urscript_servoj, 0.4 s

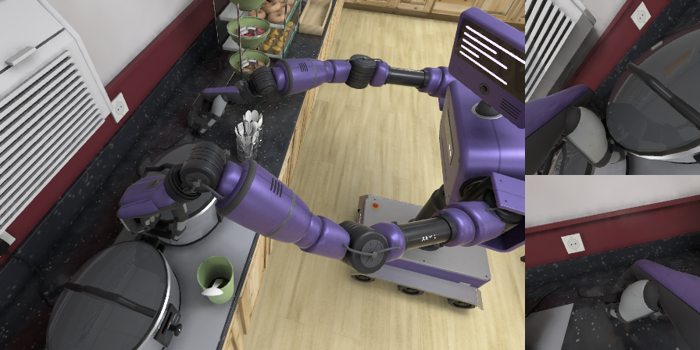R joints 113 -10 -84 32 61 -49 93, 1180 190 31, 32 63 -71, 90 -44 2, 3, tips 24 77 217, 28 134 219, 12 79 109, -18 75 98, -39 74 89. L joints 113 36 -46 43 46 -84 -9, 1067 716 133, 6 22 -97, -100 0 -6, 48, tips 27 -30 218, 26 -130 216, 11 -78 110, -17 -75 98, -39 -73 89. Torso joints 174. Camera 660 1050 925, 17 -60 -78, -96 -28 1
servoj([1.9698, -0.1751, -1.4699, 0.5631, 1.0651, -0.8506, 1.6228]) # right
rq_move(250) # right
set_thumb([0.024, 0.077, 0.217]) # right
set_index([0.028, 0.134, 0.219]) # right
set_middle([0.012, 0.079, 0.109]) # right
set_ring([-0.018, 0.075, 0.098]) # right
set_little([-0.039, 0.074, 0.089]) # right
servoj([1.9728, 0.6306, -0.8018, 0.7499, 0.7955, -1.4671, -0.1519]) # left
rq_move(182) # left
set_thumb([0.027, -0.030, 0.218]) # left
set_index([0.026, -0.130, 0.216]) # left
set_middle([0.011, -0.078, 0.110]) # left
set_ring([-0.017, -0.075, 0.098]) # left
set_little([-0.039, -0.073, 0.089]) # left
set_torso([0.174])

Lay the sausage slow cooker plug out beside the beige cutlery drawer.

servoj([1.9668, -0.1779, -1.4776, 0.5636, 1.0530, -0.8460, 1.6301]) # right
rq_move(246) # right
set_thumb([0.024, 0.074, 0.217]) # right
set_index([0.028, 0.136, 0.219]) # right
set_little([-0.039, 0.074, 0.090]) # right
servoj([1.9717, 0.6334, -0.7996, 0.7565, 0.7970, -1.4644, -0.1519]) # left
rq_move(205) # left
set_thumb([0.027, -0.054, 0.213]) # left
set_index([0.029, -0.109, 0.212]) # left
set_ring([-0.018, -0.076, 0.097]) # left
set_little([-0.037, -0.072, 0.090]) # left
